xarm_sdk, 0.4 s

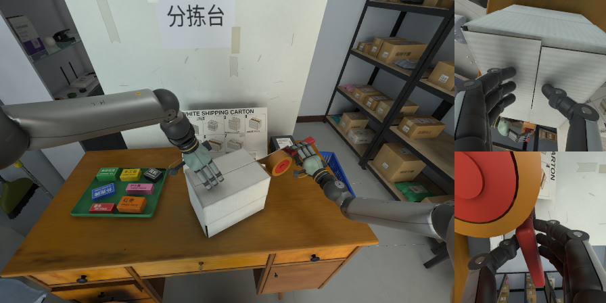R 732 -437 165, 98 20 5, -6 8 99, 16, tips 0 -19 144, 23 12 145, 0 14 146, -23 17 146. L 598 -50 214, -2 -35 -94, 94 30 -13, 37, tips 0 26 144, 23 -28 146, 0 -29 146, -23 -29 146. Base. Head -11 40. Camera 138 -20 719, 75 -14 -65, -19 -98 0
right.set_servo_cartesian([732.0, -436.8, 165.2, 87.2, 5.1, 101.2])
right.set_gripper_position(108)
right.move_thumb(0.0, -19.2, 144.5)
right.move_index(23.0, 11.9, 145.1)
right.move_middle(0.0, 14.5, 146.3)
right.move_ring(-23.0, 17.1, 146.3)
left.set_servo_cartesian([598.3, -50.4, 214.5, -171.9, 18.9, 110.5])
left.set_gripper_position(249)
left.move_thumb(0.0, 26.0, 143.6)
left.move_index(23.0, -28.4, 145.7)
left.move_middle(0.0, -28.7, 146.1)
left.move_ring(-23.0, -29.1, 146.3)
base.move(0.0, 0.0, 0.0)
head.move(-11.0, 40.2)

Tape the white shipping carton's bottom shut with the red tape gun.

right.set_servo_cartesian([732.2, -431.2, 201.7, 86.9, 6.8, 102.0])
right.set_gripper_position(7)
right.move_thumb(0.0, 9.8, 129.9)
right.move_index(23.0, 1.8, 140.7)
right.move_middle(0.0, -1.9, 139.6)
right.move_ring(-23.0, -0.4, 139.9)
left.set_servo_cartesian([597.6, -51.4, 206.7, -171.6, 19.1, 110.5])
left.set_gripper_position(281)
left.move_thumb(0.0, 30.4, 145.1)
left.move_index(23.0, -29.2, 146.7)
left.move_middle(0.0, -28.5, 146.1)
left.move_ring(-23.0, -28.7, 146.3)
base.move(-0.2, 0.3, 0.0)
